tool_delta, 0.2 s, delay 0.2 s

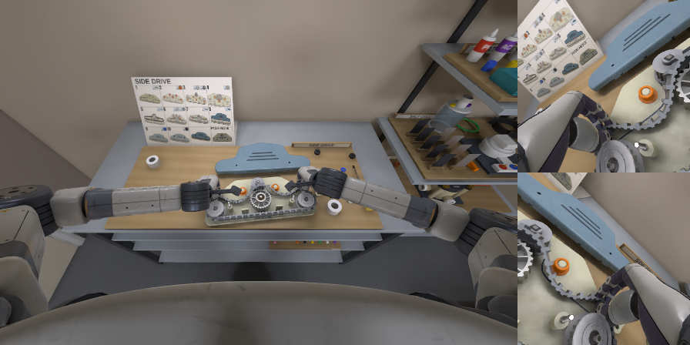R 164 621 373, 0 100 0, -11 0 99, 0, tips 15 38 124, 23 53 125, 5 50 123, -11 43 56, -22 41 51. L -157 621 337, 0 100 0, 11 0 -99, 0, tips 14 -39 124, 23 -53 125, 5 -51 124, -10 -43 56, -22 -42 51. Base. Head 0 54. Camera 676, 0 81 58, 100 0 0

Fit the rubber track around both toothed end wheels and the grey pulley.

R502502501500500500500t502521491i498491496m500493495r500500500l500500500 L501499501500500500502t500503500i500497500m500497500r500500500l500500500 B500500500 E499500
